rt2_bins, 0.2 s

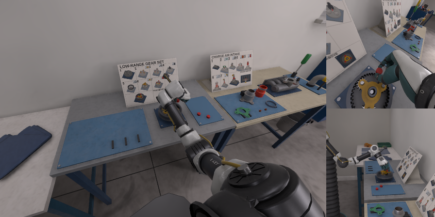R 553 -480 104, 37 1 -93, 2 -100 0, 9, tips 15 30 124, 16 62 126, 6 45 65, -10 42 58, -21 41 52. Base. Head -33 43. Camera 67 -50 640, 60 -40 -69, -54 -84 0

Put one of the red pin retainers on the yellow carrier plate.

0 145 148 127 128 129 139 255 128 128 128 128 128 128 128 128 128 128 128 128 128 128 128 128 128 128 128 128
